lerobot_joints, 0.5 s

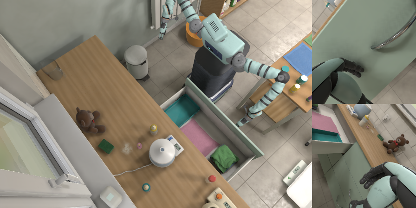R joints 86 128 -36 127 146 -77 34, 415 -312 410, 0 0 -100, 92 40 0, 36, tips 13 15 104, 17 64 105, 3 64 106. L joints 92 130 -118 115 116 -8 -17, 387 543 108, 5 0 -100, -100 0 -5, 81, tips 13 11 103, 18 -89 104, 4 -86 106. Torso joints 97. Base. Camera 1198 545 1883, -24 -29 -93, -76 65 -1
{"right_j1.pos": 86.2, "right_j2.pos": 127.8, "right_j3.pos": -35.6, "right_j4.pos": 126.8, "right_j5.pos": 145.6, "right_j6.pos": -77.1, "right_j7.pos": 34.0, "right_grip.pos": 45, "right_thumb_x.pos": 12.6, "right_thumb_y.pos": 15.0, "right_thumb_z.pos": 104.2, "right_index_x.pos": 17.4, "right_index_y.pos": 63.6, "right_index_z.pos": 105.0, "right_middle_x.pos": 3.2, "right_middle_y.pos": 63.7, "right_middle_z.pos": 105.6, "left_j1.pos": 91.9, "left_j2.pos": 130.3, "left_j3.pos": -117.7, "left_j4.pos": 115.1, "left_j5.pos": 116.3, "left_j6.pos": -8.3, "left_j7.pos": -17.3, "left_grip.pos": 100, "left_thumb_x.pos": 13.0, "left_thumb_y.pos": 10.6, "left_thumb_z.pos": 103.2, "left_index_x.pos": 18.0, "left_index_y.pos": -88.8, "left_index_z.pos": 104.0, "left_middle_x.pos": 3.6, "left_middle_y.pos": -86.1, "left_middle_z.pos": 106.3, "t1.pos": 96.7, "forward.pos": 0.0, "left.pos": 0.0, "turn_left.pos": 0.0}

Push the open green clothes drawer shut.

{"right_j1.pos": 86.1, "right_j2.pos": 127.7, "right_j3.pos": -35.6, "right_j4.pos": 126.7, "right_j5.pos": 145.6, "right_j6.pos": -77.1, "right_j7.pos": 34.0, "right_grip.pos": 45, "right_thumb_x.pos": 12.6, "right_thumb_y.pos": 15.1, "right_thumb_z.pos": 104.2, "right_index_x.pos": 17.9, "right_index_y.pos": 63.7, "right_index_z.pos": 105.1, "right_middle_x.pos": 3.3, "right_middle_y.pos": 63.7, "right_middle_z.pos": 105.6, "left_j1.pos": 88.5, "left_j2.pos": 124.3, "left_j3.pos": -112.8, "left_j4.pos": 111.3, "left_j5.pos": 114.4, "left_j6.pos": -6.7, "left_j7.pos": -12.4, "left_grip.pos": 100, "left_thumb_x.pos": 13.2, "left_thumb_y.pos": 10.1, "left_thumb_z.pos": 103.1, "left_index_x.pos": 18.1, "left_index_y.pos": -89.0, "left_index_z.pos": 104.0, "left_middle_x.pos": 3.6, "left_middle_y.pos": -91.7, "left_middle_z.pos": 104.3, "t1.pos": 96.6, "forward.pos": 0.2, "left.pos": 0.1, "turn_left.pos": 0.0}
